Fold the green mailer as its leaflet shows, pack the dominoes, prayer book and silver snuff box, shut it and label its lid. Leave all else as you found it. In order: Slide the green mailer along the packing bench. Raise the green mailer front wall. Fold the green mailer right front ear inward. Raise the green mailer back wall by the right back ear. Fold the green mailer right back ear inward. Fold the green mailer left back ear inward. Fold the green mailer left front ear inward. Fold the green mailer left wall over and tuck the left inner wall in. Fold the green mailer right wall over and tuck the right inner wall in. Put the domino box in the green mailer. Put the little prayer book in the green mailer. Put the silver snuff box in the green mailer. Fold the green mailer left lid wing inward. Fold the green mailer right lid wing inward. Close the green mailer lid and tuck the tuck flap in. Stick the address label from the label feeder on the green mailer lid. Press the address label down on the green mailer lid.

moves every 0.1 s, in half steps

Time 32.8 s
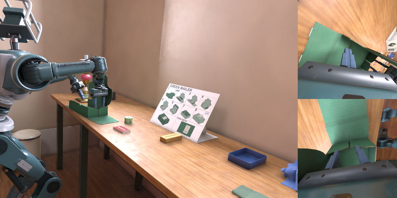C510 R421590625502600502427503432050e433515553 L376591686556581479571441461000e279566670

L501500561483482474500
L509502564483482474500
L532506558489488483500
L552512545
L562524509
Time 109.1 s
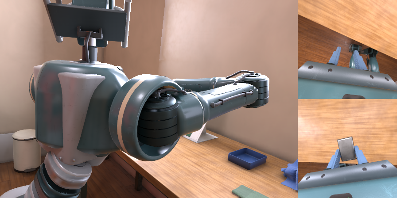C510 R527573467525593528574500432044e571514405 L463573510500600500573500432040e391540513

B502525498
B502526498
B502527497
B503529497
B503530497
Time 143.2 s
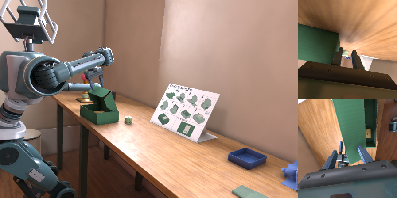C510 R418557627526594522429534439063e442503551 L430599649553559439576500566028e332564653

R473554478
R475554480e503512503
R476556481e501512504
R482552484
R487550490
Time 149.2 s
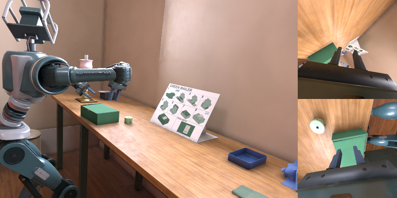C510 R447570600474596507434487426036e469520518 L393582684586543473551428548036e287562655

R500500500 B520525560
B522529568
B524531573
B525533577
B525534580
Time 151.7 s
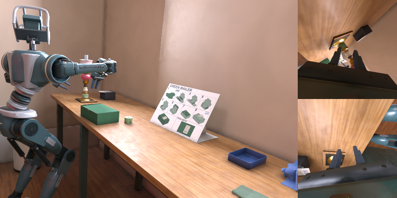C510 R395570695473596500453487413036e436520626 L322582763590543494538428558036e222562705

B532530422
B531529425
B528527432
B524524439
B521520446
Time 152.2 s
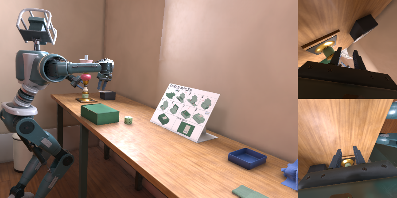C510 R409570691474596507433487427036e431520614 L356582775586543471551428547036e245562745

B517517456
B512512469
B507508481
hold
hold
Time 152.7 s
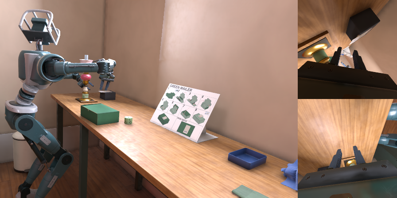C510 R414570689474596509427487433036e428520609 L368582777583543464555428542036e258562759

hold
L500500500
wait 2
L503500500
L514504495
L530510490500502500500
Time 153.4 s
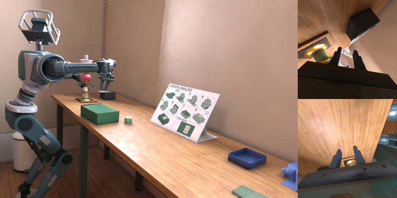C510 R414570689474596509427487433036e428520609 L368582777583543465555428543036e258562759

L548516486
L558520485500502500500
L557516487
L551512492501502501500
L544508499
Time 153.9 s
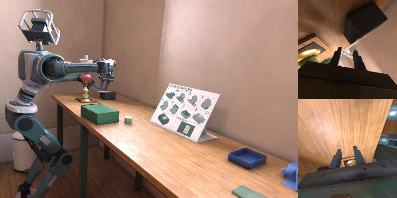C510 R414570689474596509427487433036e428520609 L382586773582543463556428541036e271566759

L538506502
L530504502
L520504500
L510500502
hold
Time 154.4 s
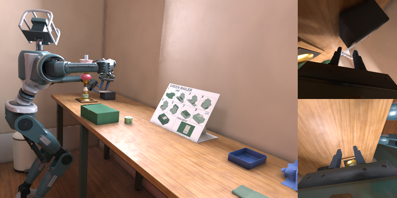C510 R414570689474596509427487433036e428520609 L389587774582543463556428541036e278567759

hold
hold
L500500500500500500464
hold
hold
hold
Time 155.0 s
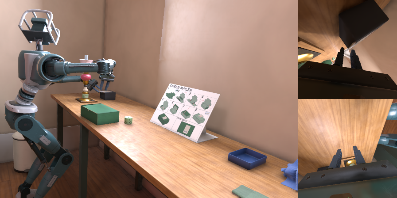C510 R414570689474596509427487433036e428520609 L389587774582543462557429541017e278567759

hold
hold
hold
hold
L499516501
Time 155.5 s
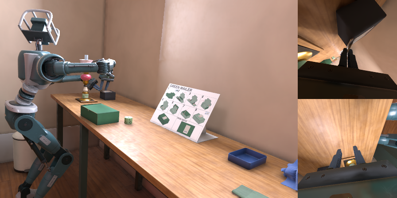C510 R413570688474596509427487433036e428520609 L389585774583542462555427541005e278567759

L492510497
L480496494499498504500
L463478491
L451462498
L448438512
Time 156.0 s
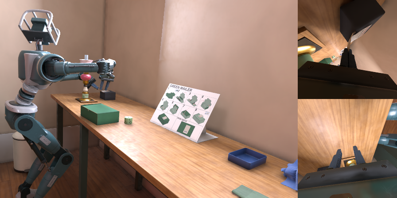C510 R414570689474596509427487433036e428520609 L384582773583542463555428541000e271565760

L443432525
L439434537
L439446549e466462511
L437454559
L444464554
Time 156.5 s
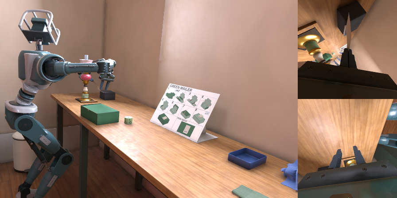C510 R414570689474596509427487433036e428520609 L369565782583543463556428541000e261555763

L457474545
L473482529
L487492513
hold
hold
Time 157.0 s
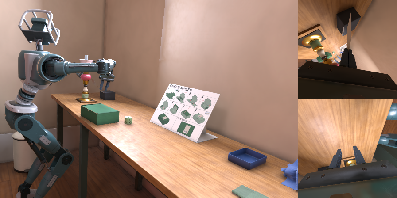C510 R414570689474596509427487433036e428520609 L360560790582543463556428541000e259553763

hold
hold
L501502499
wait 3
B498499501
B494495505
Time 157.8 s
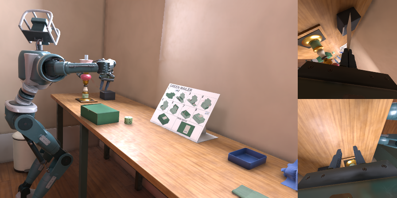C510 R414570689474596509427487433036e428520609 L361561790582543463556428541000e259553763

B488490511
B481484516
B474479521
B468475526
B464471530
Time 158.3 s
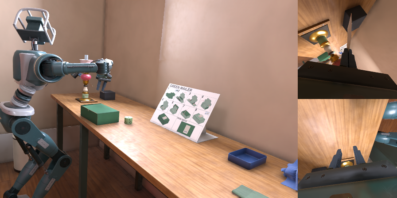C510 R408570682474596507431487429036e428520603 L348561779585543468553428545000e249553746

B461468533
B458465535
B455462538
B453461540
B453460540
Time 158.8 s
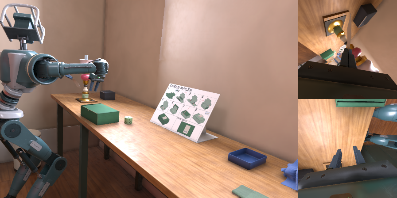C510 R398570667473596504440487421036e428520590 L328561757588543479547428551000e231553708

B453461539
B454462538
B457464536
B460467534
B464471531
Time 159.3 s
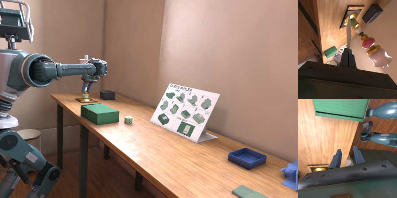C510 R389570647473596500453487413036e429520577 L306560725590543492539428557000e219553667

B468474527
B474479522
B480483517
B486489512
B492494506
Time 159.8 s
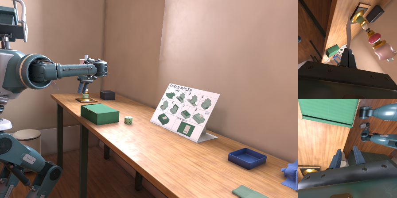C510 R385570637473596498460487409036e431520570 L296560709590543499534428560000e214553643

B498497498
B501493485
B501486469
B500479453
B499473441
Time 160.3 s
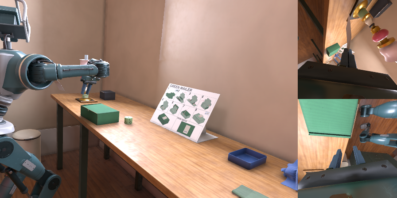C510 R394570631473596499455487412036e437520558 L309561707590543494538428558000e227553648

B499469433
B499468430
B500468430
B500471434
B500475443
